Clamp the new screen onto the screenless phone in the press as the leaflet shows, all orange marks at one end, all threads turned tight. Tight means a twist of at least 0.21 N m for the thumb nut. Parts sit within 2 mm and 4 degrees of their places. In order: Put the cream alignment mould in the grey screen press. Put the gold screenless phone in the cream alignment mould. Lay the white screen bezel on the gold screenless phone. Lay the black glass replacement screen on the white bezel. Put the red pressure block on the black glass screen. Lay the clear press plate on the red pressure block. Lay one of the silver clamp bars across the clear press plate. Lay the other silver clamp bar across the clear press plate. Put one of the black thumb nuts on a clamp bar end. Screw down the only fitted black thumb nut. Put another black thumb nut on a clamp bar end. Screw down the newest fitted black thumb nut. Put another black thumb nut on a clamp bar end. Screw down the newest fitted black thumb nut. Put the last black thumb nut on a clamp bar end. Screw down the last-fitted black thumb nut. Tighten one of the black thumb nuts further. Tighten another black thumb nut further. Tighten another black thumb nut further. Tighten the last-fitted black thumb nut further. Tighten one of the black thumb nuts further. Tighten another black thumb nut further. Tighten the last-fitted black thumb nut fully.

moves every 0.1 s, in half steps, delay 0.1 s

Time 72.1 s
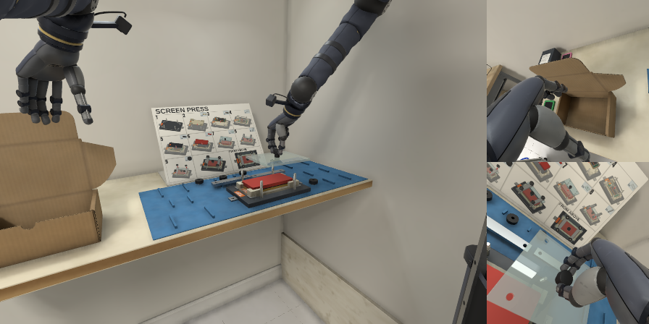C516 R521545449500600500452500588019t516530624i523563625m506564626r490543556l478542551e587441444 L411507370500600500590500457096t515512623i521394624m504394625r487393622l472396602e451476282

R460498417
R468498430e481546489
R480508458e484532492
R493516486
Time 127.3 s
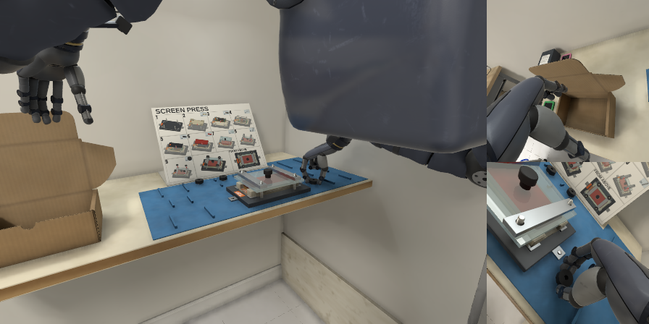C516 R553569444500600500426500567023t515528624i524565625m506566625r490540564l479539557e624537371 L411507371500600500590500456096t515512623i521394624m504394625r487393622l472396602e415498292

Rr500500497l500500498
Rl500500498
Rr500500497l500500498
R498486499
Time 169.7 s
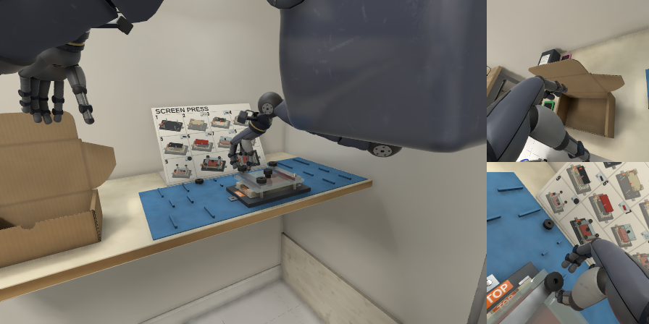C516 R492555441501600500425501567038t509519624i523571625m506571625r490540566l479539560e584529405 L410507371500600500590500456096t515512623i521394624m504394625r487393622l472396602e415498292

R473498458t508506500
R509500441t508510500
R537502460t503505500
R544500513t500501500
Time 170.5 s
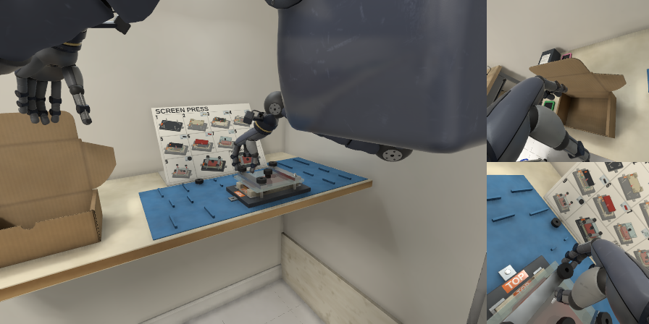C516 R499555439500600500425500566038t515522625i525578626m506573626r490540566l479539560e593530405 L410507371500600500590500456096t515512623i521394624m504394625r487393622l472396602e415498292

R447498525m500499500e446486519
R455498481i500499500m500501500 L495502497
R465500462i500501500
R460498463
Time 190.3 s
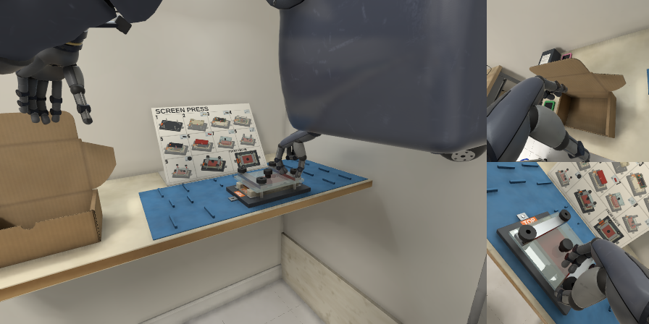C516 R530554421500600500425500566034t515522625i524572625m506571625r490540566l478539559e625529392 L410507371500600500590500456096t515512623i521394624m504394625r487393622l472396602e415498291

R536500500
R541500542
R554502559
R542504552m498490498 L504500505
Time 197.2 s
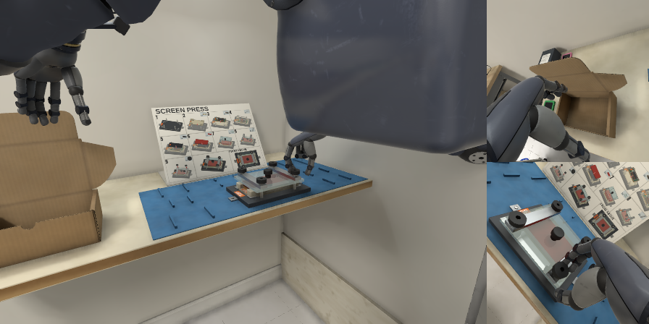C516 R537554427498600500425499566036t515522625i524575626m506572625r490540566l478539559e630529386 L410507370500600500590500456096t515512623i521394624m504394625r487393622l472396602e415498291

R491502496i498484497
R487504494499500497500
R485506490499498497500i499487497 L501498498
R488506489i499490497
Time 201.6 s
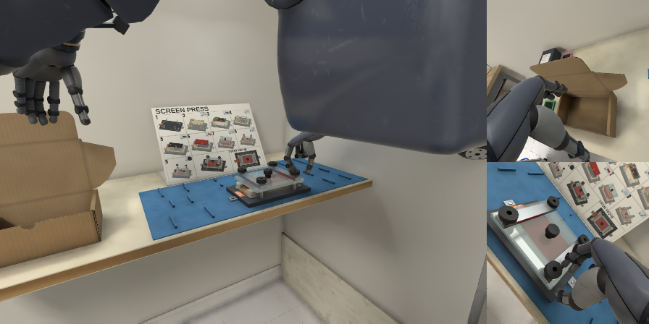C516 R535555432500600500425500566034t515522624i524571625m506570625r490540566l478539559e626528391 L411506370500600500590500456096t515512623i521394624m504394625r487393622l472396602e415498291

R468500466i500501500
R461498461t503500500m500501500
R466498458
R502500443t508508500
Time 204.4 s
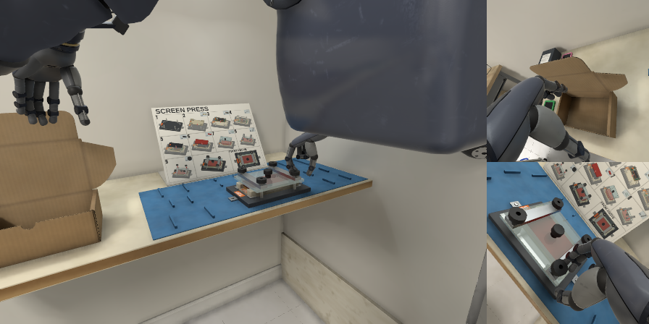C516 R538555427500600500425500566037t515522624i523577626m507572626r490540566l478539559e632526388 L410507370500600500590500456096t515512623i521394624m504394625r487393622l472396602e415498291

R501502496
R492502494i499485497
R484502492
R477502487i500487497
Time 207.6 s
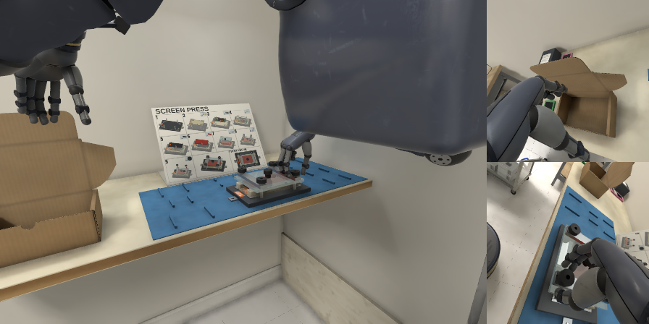C516 R534556426500600500411500454035t515522624i524572625m507573625r490540566l478539559e615530398 L410507370500600500590500457096t515512623i521394624m504394625r487393622l472396602e415498291

R499500502500420500500
R497498501500422500500e459466557
R497498501500432500500e473456557
R500500500500448500500e486454553
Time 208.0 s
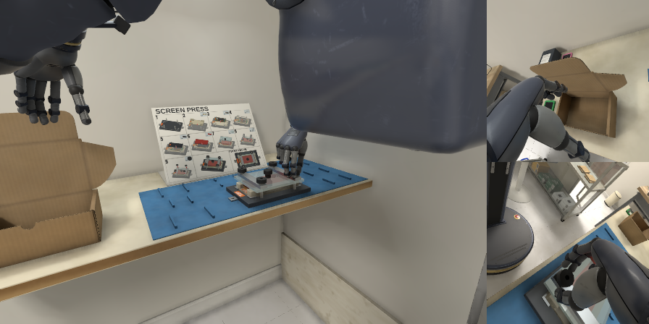C516 R533556426500600500451500413035t515522624i524572625m507572625r490540566l478539559e608522410 L410507370500600500590500456096t515512623i521394624m504394625r487393622l472396602e415498291

R502500501500470500500
R502500501
R501500498500498500500
hold
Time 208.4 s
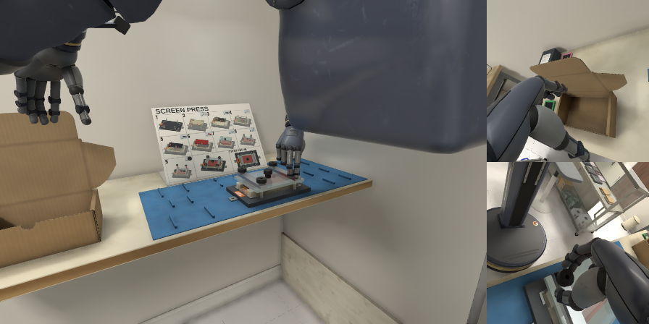C516 R534556426500600500463500407035t515522624i524572625m507572625r490540566l478539559e607519414 L410507370500600500590500456096t515512623i521394624m504394625r487393622l472396602e415498291

hold
Re495508494
Re484522484
Re477530477
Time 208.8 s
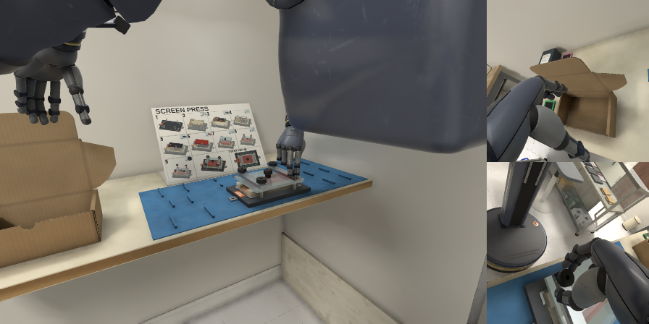C516 R534556426500600500463500407035t515522624i524572625m507572625r490540566l478539559e605521413 L410507370500600500590500456096t515512623i521394624m504394625r487393622l472396602e415498291

R500500500e479526478
R500500500500500500500e487514487
hold
hold
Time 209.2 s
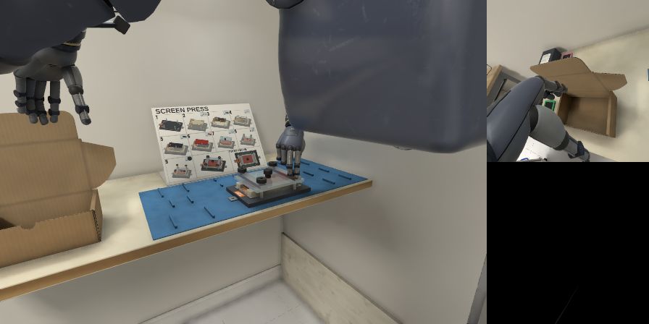C516 R534556426500600500463500407035t515522624i524572625m507572625r490540566l478539559e602525409 L410507370500600500590500456096t515512623i521394624m504394625r487393622l472396602e415498291

R499500502
Re503492509
hold
hold
hold
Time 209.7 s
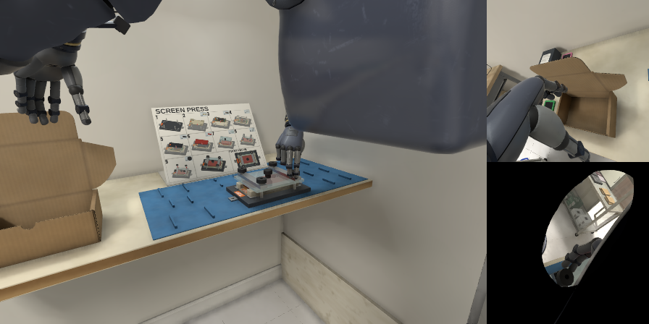C516 R533556426500600500463500407035t515522624i524572625m507572625r490540566l478539559e603524410 L410507370500600500590500456096t515512623i521394624m504394625r487393622l472396602e415498291

Rt500508500i500492500m500492500
Rt500511500i500489500m500489500e505492506
Rt500503500i500497500m500498500
Rt501510497i499497499m499497498r500500499l501500499
Rt502525490i498489496m499489494r500500497l501500497
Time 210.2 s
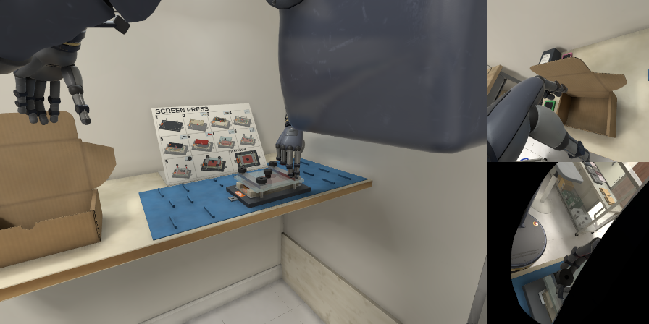C516 R533556426500600500463500407025t515527625i524567626m507567626r490540566l478539559e604523411 L410507370500600500590500456096t515512623i521394624m504394625r487393622l472396602e415498291

Rt504538482i498481493m499482491
R500498500t504535483i498481493r500500497l501500497
Rt505536483i497479492m500481492r500500497l501500497
hold
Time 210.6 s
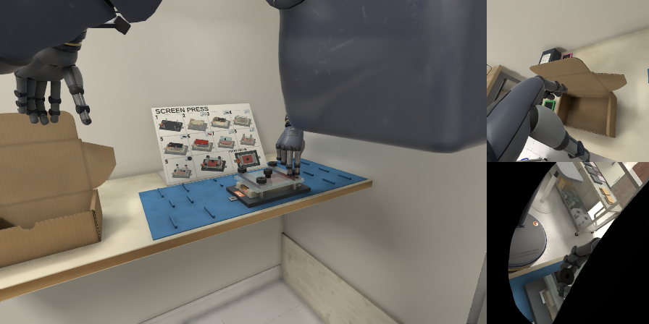C516 R533556427500600500463500407019t515531623i525566625m506565624r490540562l479539556e604523411 L410507370500600500590500456096t515512623i521394624m504394625r487393622l472396602e415498291

Rt504530487i496483494m499484494r500500497l500500498
Rt503526490i497485495m499487495l500500498
R500498500500518500500r500501497l500501498e522490503
R500498500500552500500e551492493
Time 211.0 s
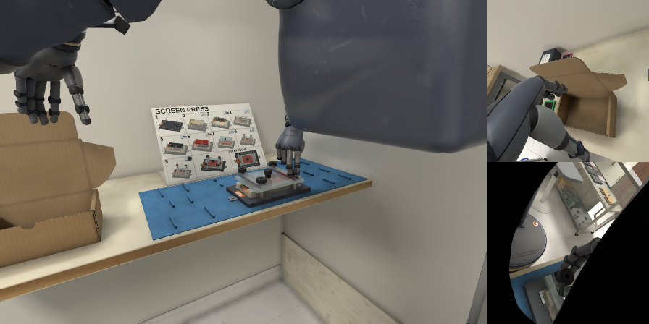C516 R533556426500600500462500408020t515530624i524566625m506565625r491540559l479539553e606522411 L410507370500600500590500456096t515512623i521394624m504394625r487393622l472396602e415498291

R500498500500576500500t503528489i497484495m499486495l500501499
R500498500500582500500t503530488i497483495m499486494r499501499l500501499
R502498501500582500500t503530487
R502498501500582500500l500501499
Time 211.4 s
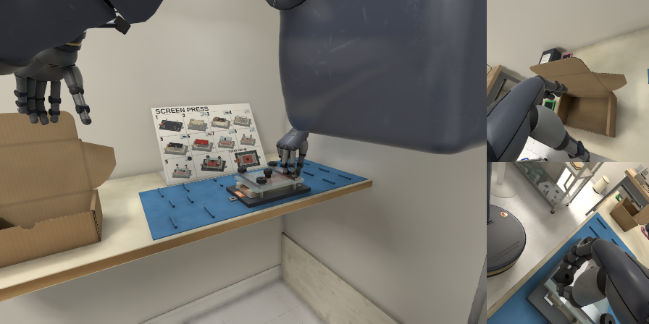C516 R534556426500600499419500442020t515530624i525566625m505565625r490541557l479541552e618524404 L410507370500600500590500456096t515512623i521394624m504394625r487393622l472396602e415498291

R499498502502564501500t503525490i497486495m500488495r500501499
R499498502502530501500
Rt502525491r500502499l500501500
Rt503528488i496484494m500487494
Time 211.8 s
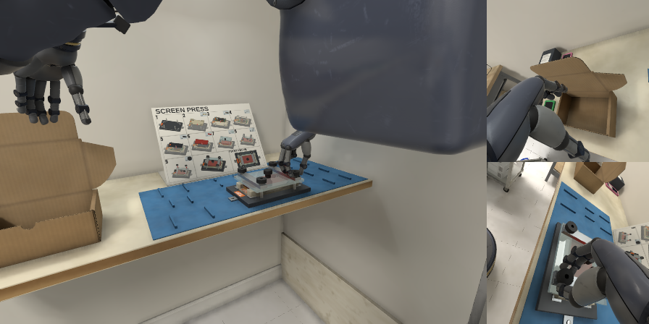C516 R534556426500600500403500475020t516530624i525566625m505564625r490542556l478541551e623525399 L410506370500600500590500456096t515512623i521394624m504394625r487393622l472396602e415498291

Rt503532486i496482494m500485494
Rt504536483i496480492m500483492e490510493
Rt504537482i497479492e477524480
Re467532473
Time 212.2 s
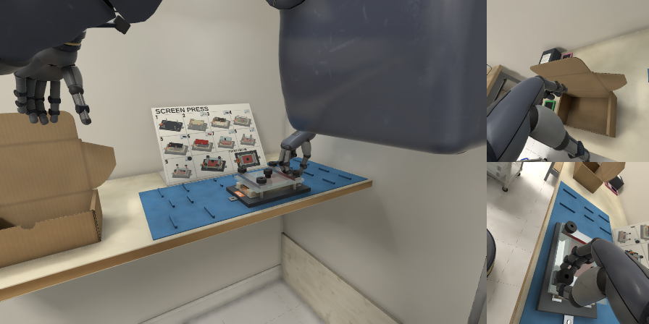C516 R534556426500600500403500475020t516530624i524566625m506564625r490543556l478542551e621528396 L410507370500600500590500456096t515512623i521394624m504394625r487393622l472396602e415498291

Rt504536483e465532474
hold
Rt503534485i496480493m499484493
Re491504499
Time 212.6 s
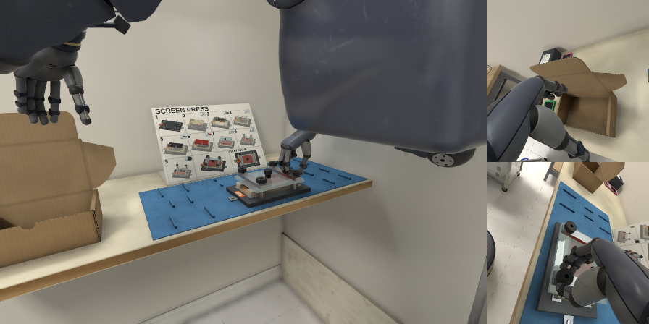C516 R534556426500600500403500476019t516530624i525566625m506564625r490543556l478542551e617532393 L410507370500600500590500456096t515512623i521394624m504394625r487393622l472396602e415498291

Rt503533485i496481493m500485493
Rt503532486i496482493
R499498502500500500500
R499498502500524500500t502532486m499486494
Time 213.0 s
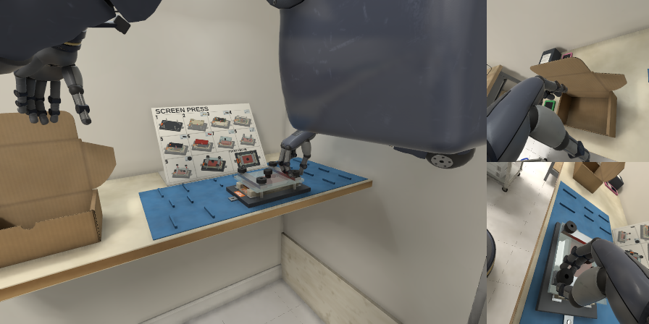C516 R534556426500600500403500476020t516530624i524566625m506564625r490543556l478542551e616533392 L410507370500600500590500456096t515512623i521394624m504394625r487393622l472396602e415498291

R499498502500556500500m499486494
R499498502500552500500
R499498502500524500500
hold
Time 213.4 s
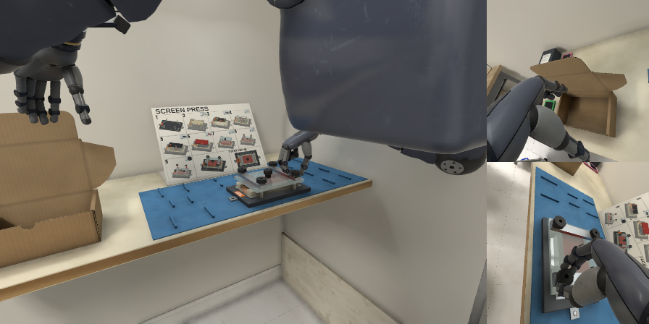C516 R534556426500600499400500506020t515530624i524566625m506564625r490543556l478542551e618535385 L410506370500600500590500456096t515512623i521394624m504394625r487393622l472396602e415498291

hold
R499498504501534498500e489516473
R499498504501568498500
R498498503500582500500
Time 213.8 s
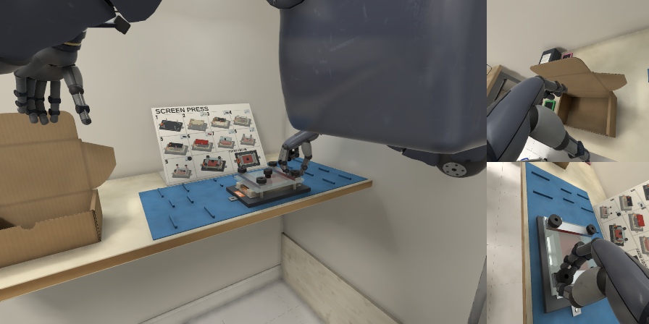C516 R534556426500600499403500524020t515530624i524566625m506564625r490543556l478542551e616538379 L410507370500600500590500456096t515512623i521394624m504394625r487393622l472396602e415498291

R499498504500578500500
R499498504503548499500
hold
R499498504501504498500t504534485
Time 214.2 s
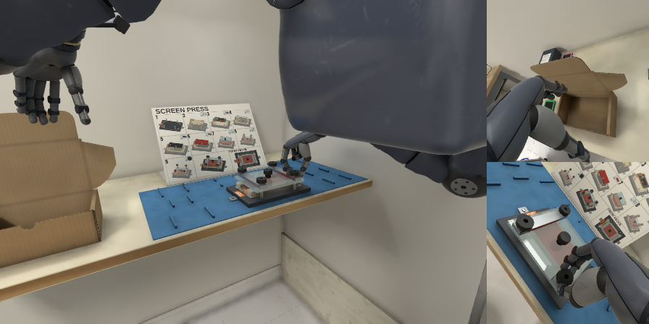C516 R534556426500600500423500563020t514530624i524565625m506564625r490543556l478542551e612542371 L410507369500600500590500457096t515512623i521394624m504394625r487393622l472396602e415498291

hold
hold
R499498504500530500500e468512476
R501498506500560500500
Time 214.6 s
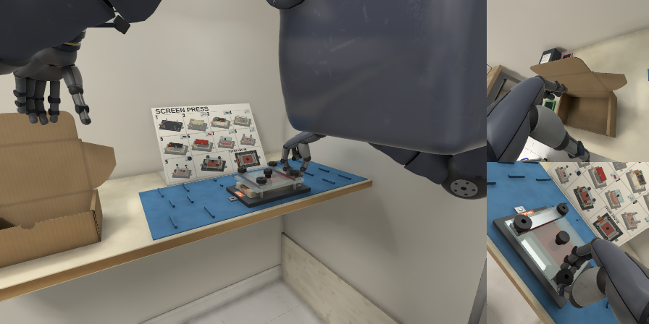C516 R534556426500600500425500566020t514530624i524565625m506563625r490543556l478542551e609543368 L410507370500600500590500456096t515512623i521394624m504394625r487393622l472396602e415498291

R499498504501572498500e454512476
R499498504501568498500e474504506
R501498506500544500500e485500514
Rt507534485
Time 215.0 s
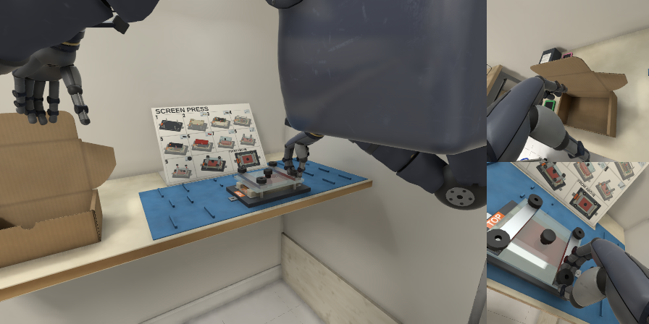C516 R534556426499600500465500594019t512530624i523564625m506563625r490543556l478542551e602545365 L410507370500600500590500456096t515512623i521394624m504394625r487393622l472396602e415498291

hold
R501496506501500498500t508533486m500487494
hold
Rt505526491i498488496m500490496
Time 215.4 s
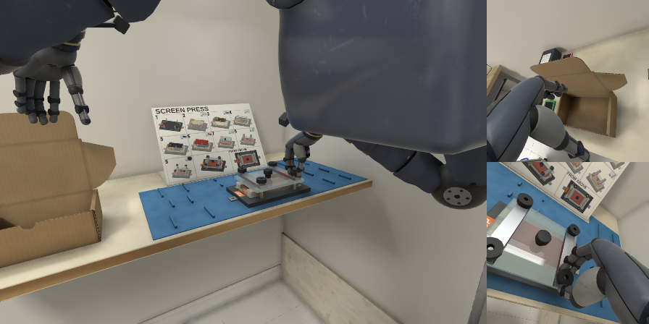C516 R534556426499600500468500595020t513529624i523564625m506563625r490543556l478542551e602545366 L410507370500600500590500456096t515512623i521394624m504394625r487393622l472396602e415498291

Rt501509498i499496499m499497499
Rt499500500i500501500m499501500
Rt499499499i500502500m499502500
Rt500499499i500504500m500504500
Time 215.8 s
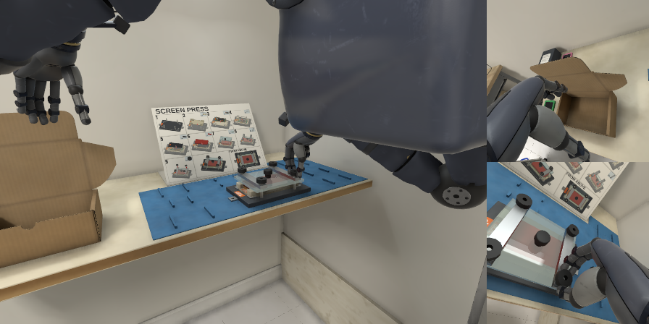C516 R534555427499600500469500595024t513525625i523565625m506564625r490543556l478542551e602545366 L410507370500600500590500456096t515512623i521394624m504394625r487393622l472396602e415498291

Rt500498499i500505500m500505500
R500500500t501495500i500505501m500506501r500498503l501498503
Rt502496500r500499503l500499503
R501500498498496499500t502498500m501503500r500498506l500499504
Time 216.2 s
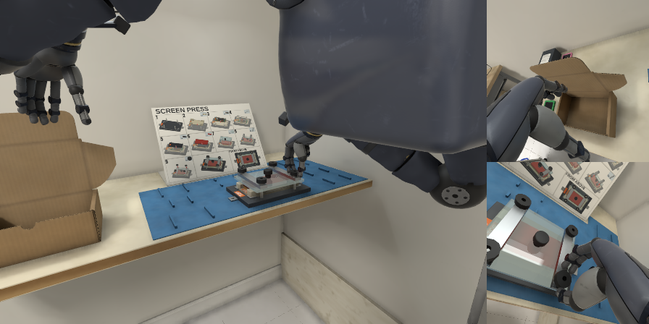C516 R534555427500600500469500595035t514521624i523571626m506571625r490542558l478541553e602545366 L410507370500600500590500456096t515512623i521394624m504394625r487393622l472396602e415498291

R501500498498476499500r500499504l500499502
R500502500500452500500l501497504
R500502500500432500500t500501501r500500502l501498503
R500502500500420500500r500500502
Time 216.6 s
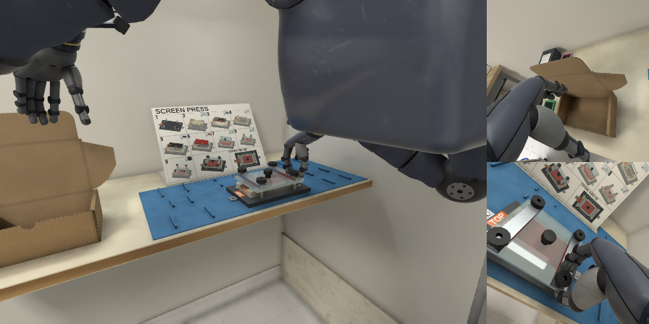C516 R534556427501600500440501580036t515521624i523572626m507572625r490541563l479538557e611542372 L410507370500600500590500456096t515512623i521394624m504394625r487393622l472396602e415498291

R500500500499416502500r500500502l500500501
R500500500499420502500r500500502l500500501
R500500500499432502500
R500500500499446502500l500501501
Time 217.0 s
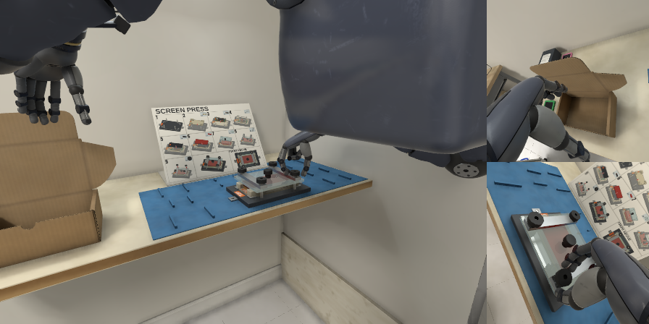C516 R534556427501600500406501533035t515522625i523572626m507572625r490541565l479538559e622533385 L410507370500600500590500456096t515512623i521394624m504394625r487393622l472396602e415498291

R500500500499470502500r500500501
R500500500499490502500
hold
hold
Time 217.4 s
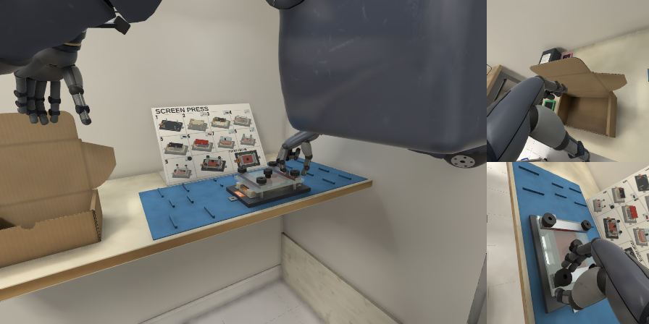C516 R534555427500600500402500520035t515522625i523572626m507572625r490541566l478539559e624531388 L410507370500600500590500456096t515512623i521394624m504394625r487393622l472396602e415498291

Rt500506500i500495500m500496501
R501502498t500511500i500489500m500489501
Rt501511498i500494499m499496499r500500499
R501502498t502524492i499488496m499490496r500500497l501500498
Rt505537483i497481493m499487493
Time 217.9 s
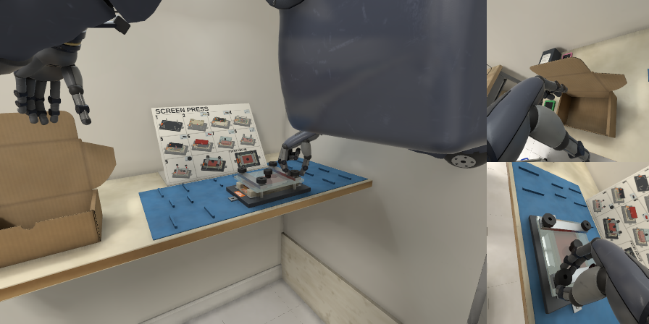C516 R534556427500600500402500520023t515528625i524567626m506565625r490541565l478539559e624531388 L410507370500600500590500456096t515512623i521394624m504394625r487393622l472396602e415498291

Rt505538481i497479492m500486493r500500497l501501497
Rt505539481i497476491m500485493r500500497
Rl500500498
Rr500500497l500500498
